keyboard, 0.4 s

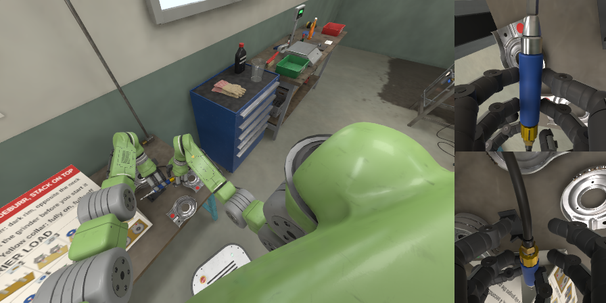R -254 692 358, -37 93 -7, 57 17 -80, 36, tips 19 -26 147, 18 26 146, -18 26 146, -18 -26 147. L -312 694 323, 37 87 -33, -43 48 76, 16, tips 19 16 146, 18 -16 146, -18 -16 146, -18 16 146. Base. Camera 849, 0 80 60, 100 0 0

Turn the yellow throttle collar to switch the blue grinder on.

R> d2 r1 L> x15
